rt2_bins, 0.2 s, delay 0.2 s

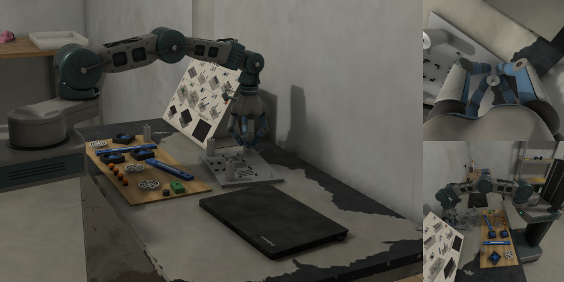R 743 22 54, -1 0 -100, 89 -46 0, 20, tips 0 -20 156, 19 0 156, 0 19 156, -20 0 156. Base. Camera -310 -1392 641, 51 80 -32, 84 -54 1

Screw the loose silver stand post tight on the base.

0 128 128 128 128 128 128 246 128 128 128 128 128 128 128 128 128 128 128 128 128 128 128
